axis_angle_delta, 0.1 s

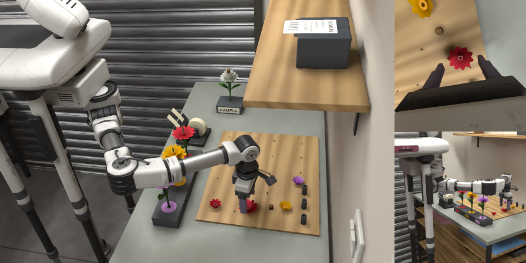R 763 -125 56, -1 0 -100, -15 -99 0, 79. Base. Camera 910 -976 997, -26 76 -60, 96 25 -10

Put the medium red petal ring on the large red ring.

position: 0.0 -0.1 -0.6; rotation: 0.23 -0.82 0.52 0.8
base: 0.0 0.0 0.0
